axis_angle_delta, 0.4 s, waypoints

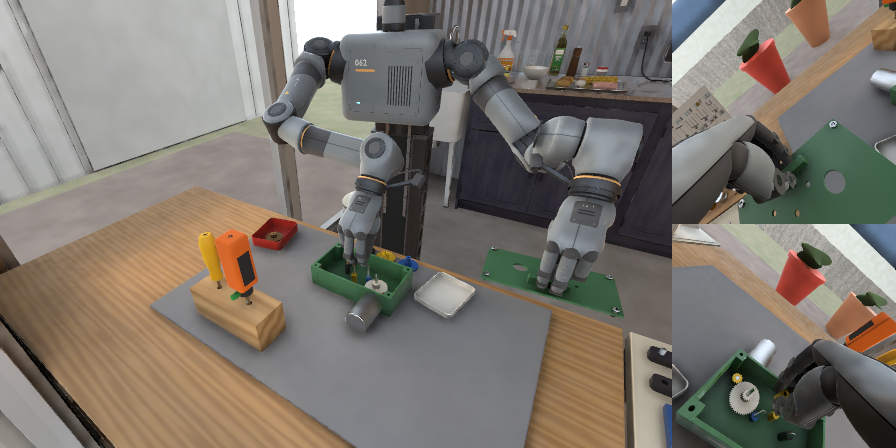R 590 114 97, -1 1 -100, 99 -17 -1, 4, tips 17 37 123, 24 58 124, 6 57 124, -13 42 57. L 615 446 163, 0 0 -100, -99 16 0, 6, tips 18 -37 124, 25 -60 124, 6 -58 124, -13 -38 60. Camera 1143 326 548, -76 -38 -53, -42 91 -4

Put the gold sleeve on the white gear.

right position: 0.5 3.3 -0.3; rotation: -0.63 0.03 0.78 0.4; gripper: 0.0; thumb: 0.1 1.0 -0.3; index: -0.1 -0.6 -0.2; middle: 0.0 -0.5 -0.2; ring: 0.0 0.1 -0.1
left position: 0.1 0.1 0.1; rotation: -0.71 -0.04 -0.70 0.7; gripper: 0.0; thumb: 0.4 -3.0 -1.3; index: -0.1 1.3 -0.5; middle: 0.0 1.4 -0.7; ring: 0.0 0.0 0.0
